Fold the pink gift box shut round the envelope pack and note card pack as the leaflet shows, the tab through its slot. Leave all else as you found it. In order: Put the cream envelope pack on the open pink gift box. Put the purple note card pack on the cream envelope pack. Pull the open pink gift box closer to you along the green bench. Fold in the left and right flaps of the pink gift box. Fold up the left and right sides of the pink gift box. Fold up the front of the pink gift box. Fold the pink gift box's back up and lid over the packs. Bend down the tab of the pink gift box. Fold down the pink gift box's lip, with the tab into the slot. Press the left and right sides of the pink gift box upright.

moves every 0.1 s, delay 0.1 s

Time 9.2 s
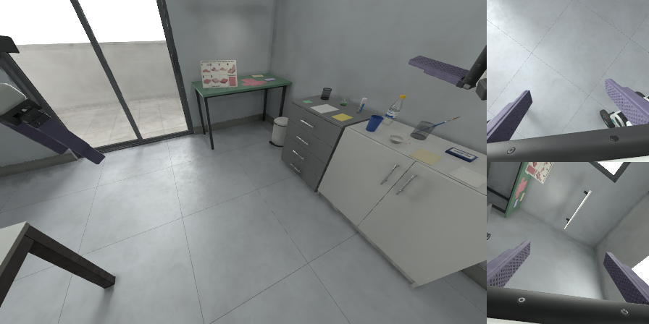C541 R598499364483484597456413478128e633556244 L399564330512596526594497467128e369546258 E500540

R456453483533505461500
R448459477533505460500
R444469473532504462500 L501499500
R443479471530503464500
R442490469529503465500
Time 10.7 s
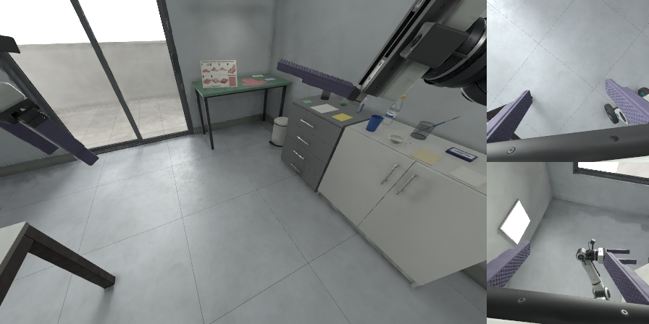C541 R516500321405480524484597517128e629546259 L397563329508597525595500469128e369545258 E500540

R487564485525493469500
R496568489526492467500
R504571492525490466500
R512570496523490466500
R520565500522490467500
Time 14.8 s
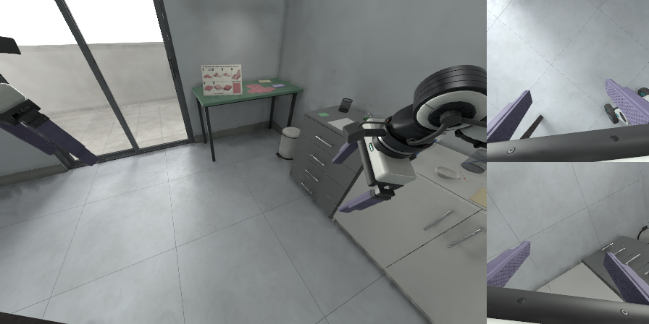C541 R565584324500595532518468593128e627538260 L397563330508596525595500469128e369545255 E500540

B564500504
B566500504
B568500504
B570500504
B571500504
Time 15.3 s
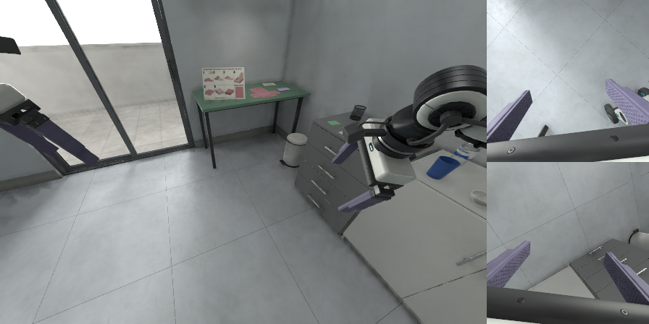C541 R565584324500595532518468593128e627538259 L397563329508596525595500469128e369545254 E500540

B572501504
B573501504
B574500504
B575500505
B576500505
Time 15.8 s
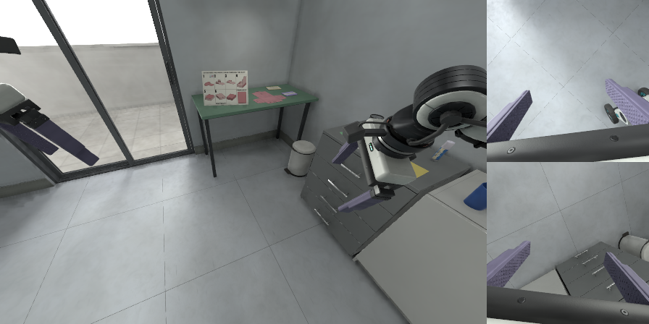C541 R565584324500595532518468593128e627538259 L397564329508596525595500469128e369545254 E500540

B576500504
B576500504
B576501505
B575501505
B575500504
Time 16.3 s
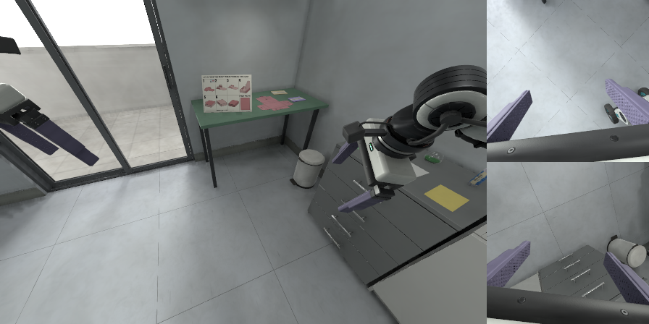C541 R565584324500595532518468593128e626538259 L397563329508596525595500469128e369545254 E500540

B575500504
B575500504
B574501505
B572501505
B571500504
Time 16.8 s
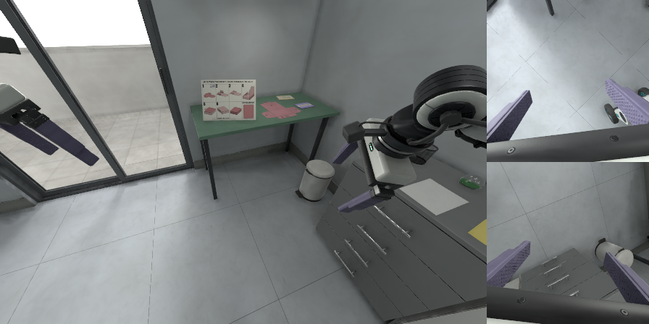C541 R565584324500595532518468593128e627538259 L397564329508597525595500469128e369545254 E500540

B570500504
B569500504
B568500504
B566500504
B564500504
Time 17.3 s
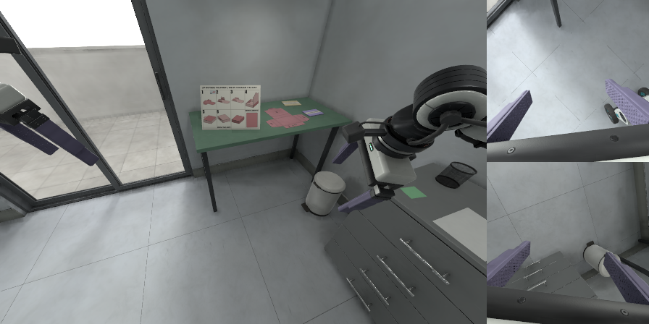C541 R565584324500595532518468593128e627538259 L397564329508596525595500469128e369545254 E500540

B562500503
B559500503
B557501503
B555501504
B553500503
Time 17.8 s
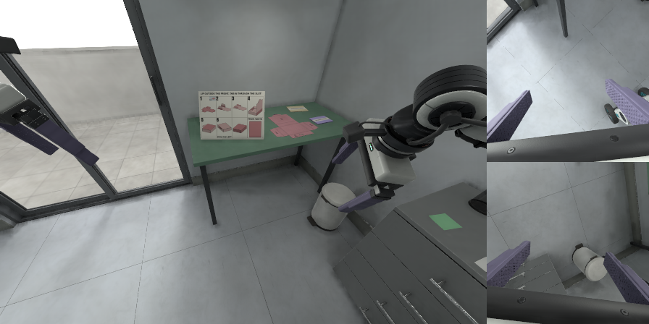C541 R565584324500595532518468593128e627538260 L397563329508597525595500469128e369545255 E500540

B550500503
B547500503
B544500503
B541500502
B539500502
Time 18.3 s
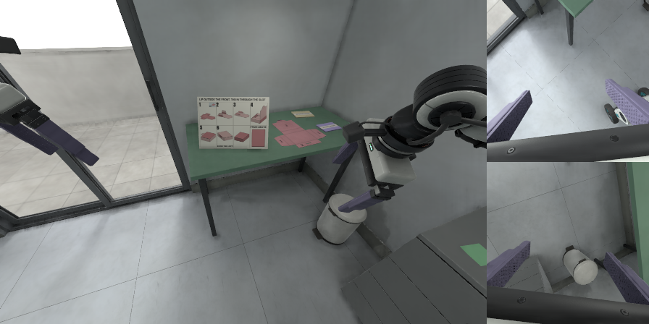C541 R565584324500595532518468593128e627538261 L397564329508597525595500469128e369545256 E500540

B536500502
B532500502
B529500502
B526500502
B522500501
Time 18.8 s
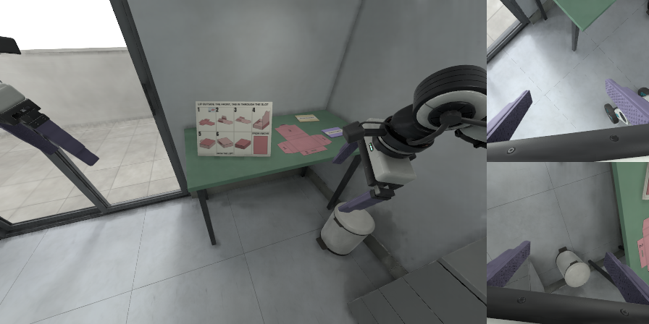C541 R565584324500595532518468593128e627538262 L397563329508597525595500469128e369545257 E500540

B519500501
B515500501
B512500501
B508500500
B505500500
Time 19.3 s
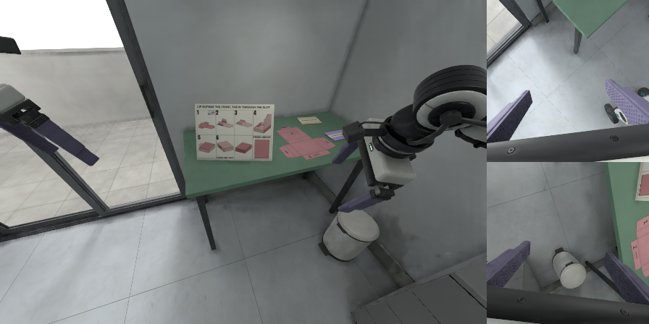C541 R565584324500595532518468593128e627538263 L397564329508597525595500469128e369545257 E500540

hold
hold
hold
B503500498
B509500492
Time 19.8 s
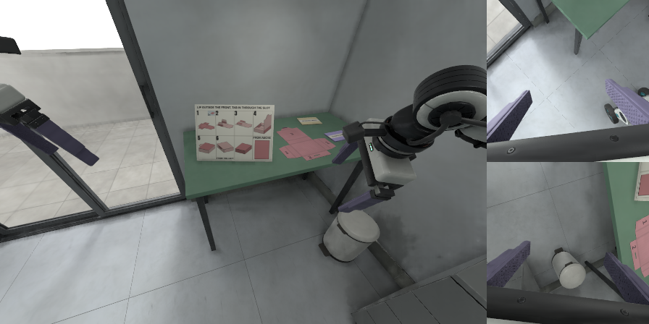C541 R565584324500595532518468593128e626538263 L397563330508596525595500469128e369545258 E500540

B516500484
B524499476
R501501501 L501501502 B532499468
B538499462
B544498456
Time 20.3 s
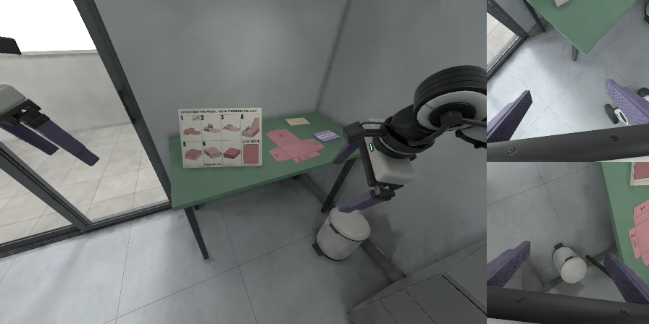C541 R565584324500595533518468593128e626538263 L397563330508596525595500469128e368545254 E500540

R500500500 B550498450
B555497444
L501500501 B560497440
R501501500 B564496437
L501500501 B567496433
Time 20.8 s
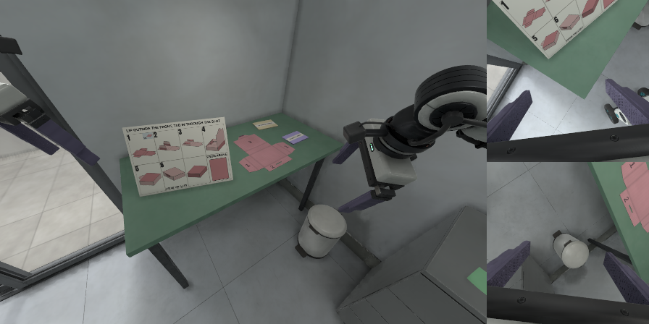C541 R565584324500595533518468593128e626538263 L397564330508596525595500469128e368545252 E500540

B568496431
B570495429
B571495429
B570495429
B569496431
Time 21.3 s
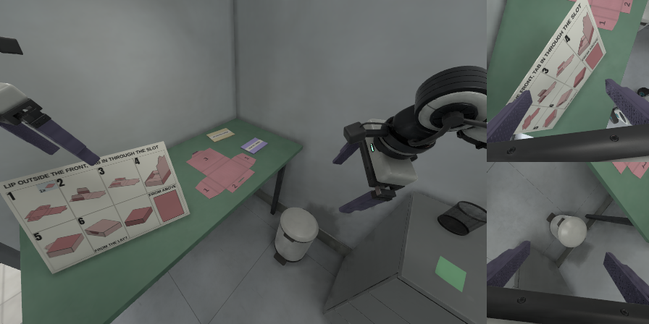C541 R565584324500595533518468593128e627538263 L397564330508597525595500469128e369545259 E500540

B567496432
B565496435
B561496439
B557497443
B552498448
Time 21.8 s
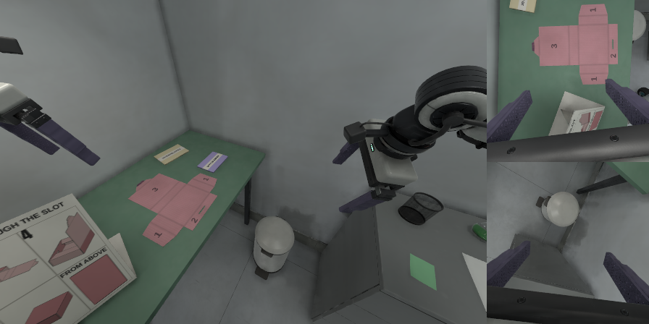C541 R565584324500595532518468593128e626538262 L397564330508597524595500469128e368545252 E500540

B546498453
B540498460
R500499500 B533499466
L500499498 B526500473
R499499499 B519500481
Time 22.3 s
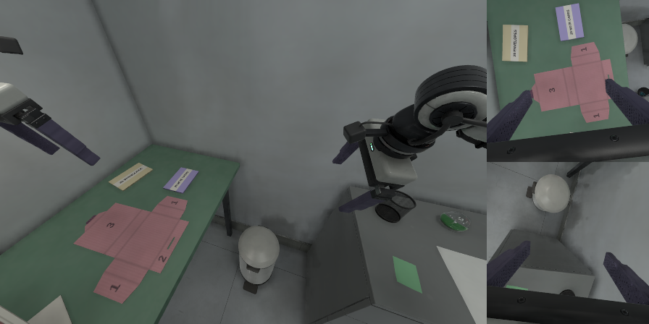C541 R565584324500595532518468593128e626538263 L397564330508597524595500469128e368545255 E500540

B512500489
R499500499 L499499499
B501500499
B501500499
L500500500 B502500497
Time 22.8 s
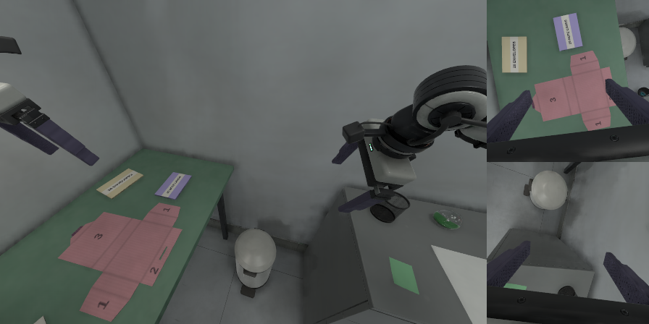C541 R565584324500595532518468593128e627538263 L397563330508597525595500469128e369545258 E500540

B503500496
B505500496
B506500495
R500500501 B506500494
B506500493
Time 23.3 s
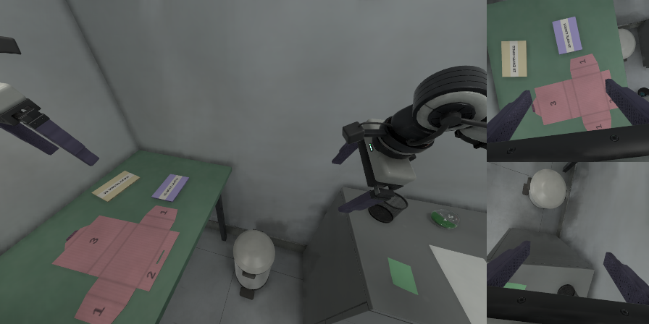C541 R565584324500595532518468593128e627538263 L397563330508596525595500469128e369545258 E500540

B507500493
B508500492
B509500491
B509500491
B510500491
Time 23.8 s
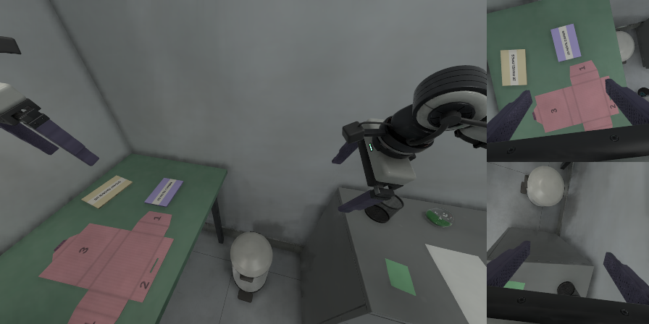C541 R565584324500595532518468593128e626538263 L397563330508597525595500469128e369545257 E500540

B510500490
B510500489
B510500489
B511500490
B511499490
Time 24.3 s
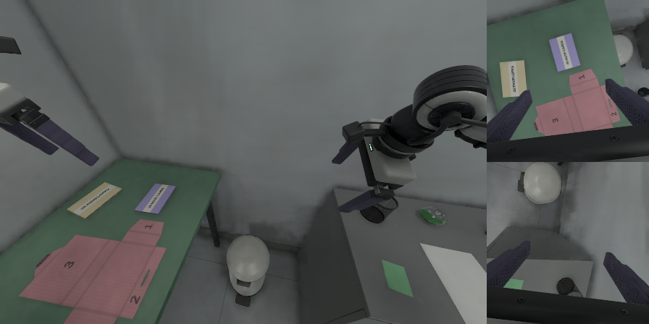C541 R565584324500595532518468593128e626538263 L397563330508597525595500469128e369545257 E500540

B511499489
B510500489
B510500490
B510500490
B510500490
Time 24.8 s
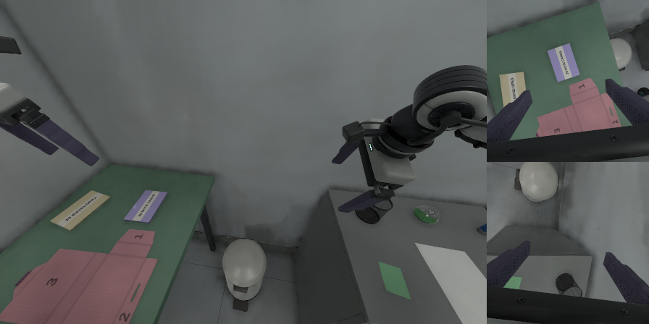C541 R565584324500595532518468593128e626538263 L397563330508596525595500469128e369545257 E500540

B510500490
B509500491
B508500492
B507500493
B507500493
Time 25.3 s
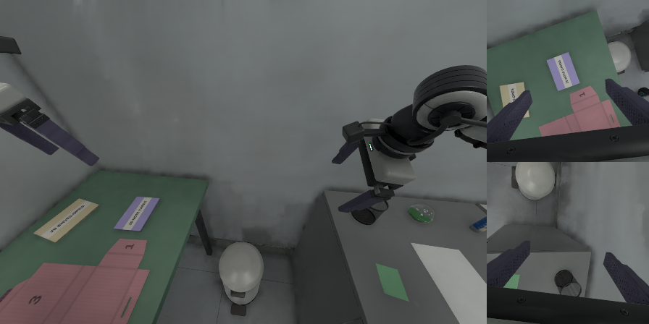C541 R565584324500595532518468593128e626538263 L397563330508597525595500469128e369545257 E500540

B507500493
B506500494
B504500496
B503500497
B503500497
